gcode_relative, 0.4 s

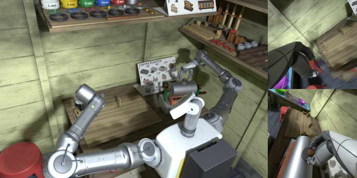R 624 -501 287, -4 1 -100, 51 86 -1, 33, tips 15 26 134, 26 75 136, 7 75 135, -11 43 70. L 469 385 383, 0 0 -100, -100 0 0, 40, tips 14 -23 134, 25 -79 135, 7 -79 135, -11 -44 71. Base. Camera -441 634 1202, 69 -43 -58, -49 -87 7

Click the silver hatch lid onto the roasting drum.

T1 G91 G1 X0.1 Y0.5 Z27.6
T1 M100 (ring) 0.0 -0.1 1.4
T2 G91 G1 X0.0 Y0.0 Z0.0 A0.0 B0.0 C0.0 S39.6
